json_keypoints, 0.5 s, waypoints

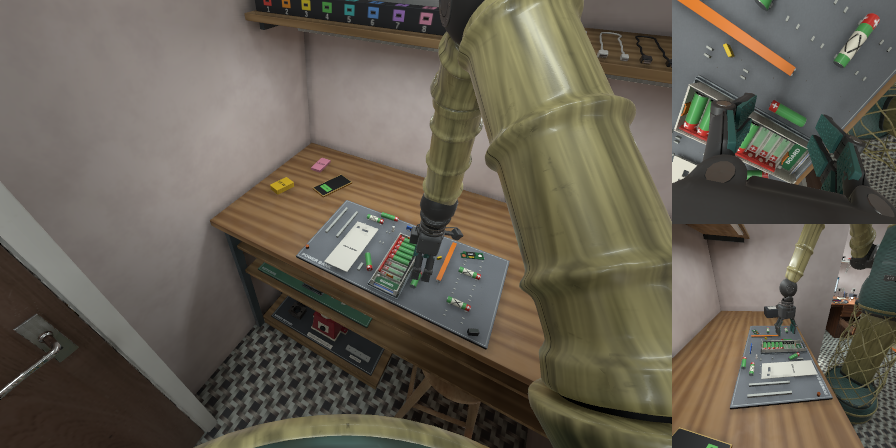R 694 -297 80, 0 -1 -100, -94 33 0, 78. Base. Camera 132 -7 797, 72 -5 -69, -7 -100 0
{"arm": {"points": [693.9, -296.2, 199.5, 739.7, -313.1, 79.5, 647.5, -280.5, 79.5]}, "base": [0.0, 0.0, 0.000]}

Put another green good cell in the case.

{"arm": {"points": [680.0, -303.5, 176.8, 720.8, -330.2, 56.7, 639.1, -276.4, 56.8]}}
